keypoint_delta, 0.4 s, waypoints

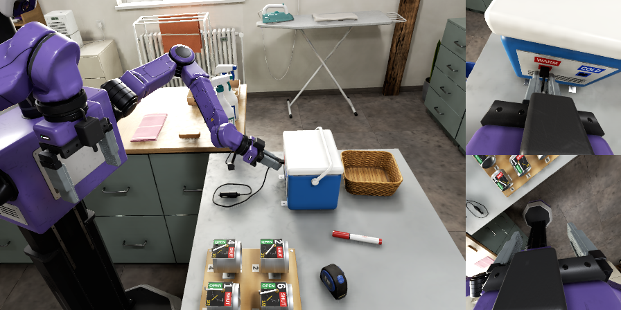R -268 354 463, 0 100 0, -42 0 -91, 94. L 101 715 946, 82 57 -5, -6 0 -100, 17. Base. Camera 805, -4 58 82, 100 7 0

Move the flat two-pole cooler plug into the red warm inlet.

R500500500 L510500500501500510499500490 B500500500
